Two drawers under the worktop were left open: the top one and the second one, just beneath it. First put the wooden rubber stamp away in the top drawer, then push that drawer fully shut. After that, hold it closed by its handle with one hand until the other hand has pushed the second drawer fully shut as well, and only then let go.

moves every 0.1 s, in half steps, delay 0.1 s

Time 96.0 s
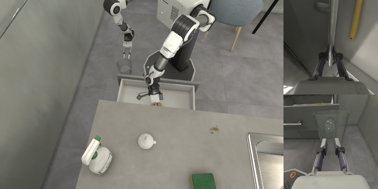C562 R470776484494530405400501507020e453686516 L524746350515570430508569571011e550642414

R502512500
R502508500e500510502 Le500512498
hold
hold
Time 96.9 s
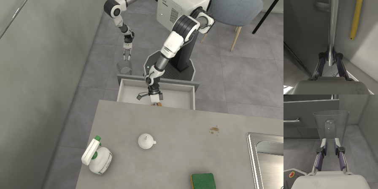C562 R470779483494530405400501507020e453689516 L524746350515570430508570571011e551643415

R496498448
R493498433500496500500
R487498412
R483498397498496502500
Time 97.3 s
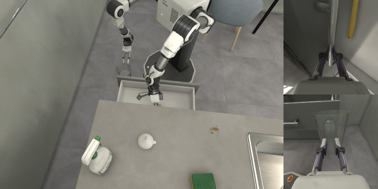C562 R469779473495531405400501506020e459686510 L524746350515570430508570571011e551643415

R483498389498496502500
R481496386500496502500
R482496384500496500500
R481496386500496500500
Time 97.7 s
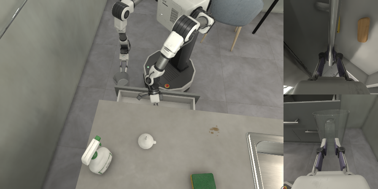C562 R465779451498530405400501502020e469684502 L524746350515570430508570571011e551643415

R481498386500496500500
R481498386500496502500
R481498388500496502500
R479496386498496502500
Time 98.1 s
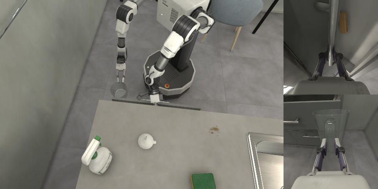C562 R461779428501531405400501499020e475687498 L524746350515570430508570571011e551643415

R479496388498496500500
R481498397
R485498409500498502500
R489498431
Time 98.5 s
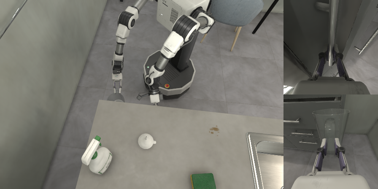C562 R456779404505530405400501495020e477699497 L524746350515570430508570571011e551643415

R493498450
R497500465
R497500475
R496500487
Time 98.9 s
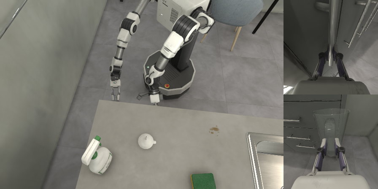C562 R455779392505531405400501495020e480712498 L524746350515570430508570571011e551643415

hold
hold
R503496496
R503496496
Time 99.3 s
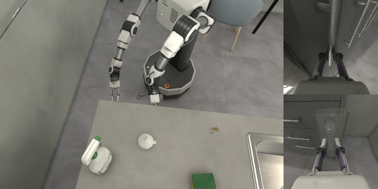C562 R454779391506530405400500494020e480716499 L524746350515570430508570571011e551643415

hold
L501494486498500502521
hold
hold
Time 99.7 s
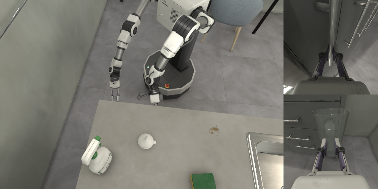C562 R454779391506530405400500494020e480716499 L524746350515570430508570571011e551643415

hold
hold
hold
hold
L500502498
